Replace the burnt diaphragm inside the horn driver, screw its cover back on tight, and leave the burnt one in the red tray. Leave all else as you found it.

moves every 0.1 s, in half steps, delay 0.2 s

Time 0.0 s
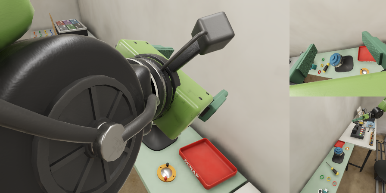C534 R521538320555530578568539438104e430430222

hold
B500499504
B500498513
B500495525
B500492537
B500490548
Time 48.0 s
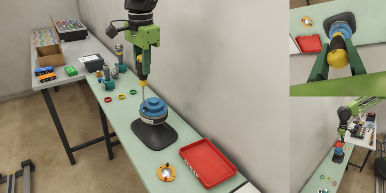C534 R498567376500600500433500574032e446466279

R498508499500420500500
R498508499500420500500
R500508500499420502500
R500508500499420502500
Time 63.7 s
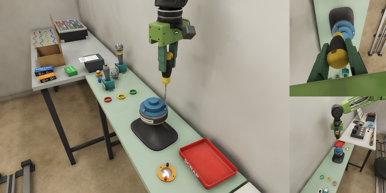C534 R516566377500600500418500443032e457474282

R499500502500578500500
R499500502500578500500
R500500500500578500500
R500500500500580500500
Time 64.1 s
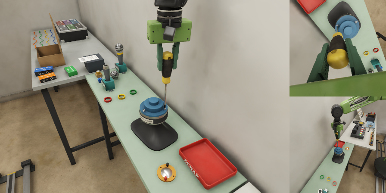C534 R516566377500600500400500499032e457474282

R500498500500580500500
R500500500500578500500
R502500501500578500500
R502500501500578500500
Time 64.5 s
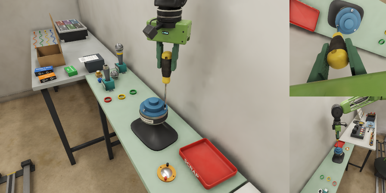C534 R516566377500600500418500557032e457474282

R500500500500578500500
R500500500500578500500
R500498500500578500500
R502500501500578500500
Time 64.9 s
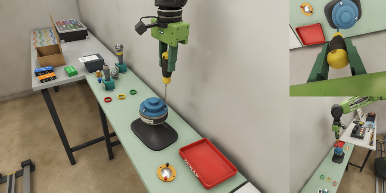C534 R516566377500600500464500593032e457474282

R502500501500580500500
R500500500500580500500
R500500500500578500500
R500500500500578500500
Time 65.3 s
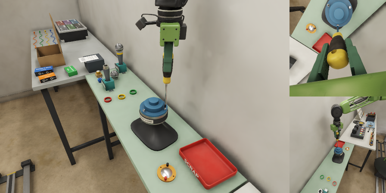C534 R517566378500600500524500597032e457475282

R500500500500578500500
R500498500500578500500
R500498500500578500500
R501500498500578500500
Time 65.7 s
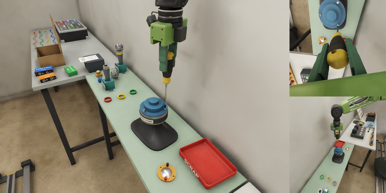C534 R517566377500600500574500567032e458475282

R501500498500578500500
R500500500500576500500
R500508500498552499500
R500516500
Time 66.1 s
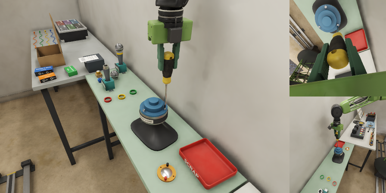C534 R517566377499600500599500513032e458475282

R500514500500476500500
R500508500500440500500
R500506500500424500500
R499506502500420500500
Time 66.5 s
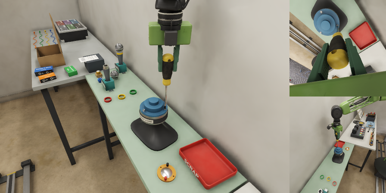C534 R517568377500600500599500511032e458475283

R500506500500420500500
R499506502499420502500
R500506500499420502500
R498506499500418500500
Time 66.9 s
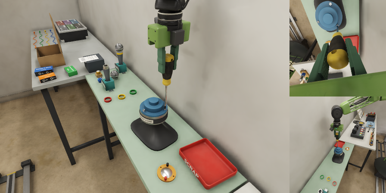C534 R517568377500600500576500565032e458475283

R498506499500418500500
R499506502499420502500
R499506502499420502500
R498506499499420502500
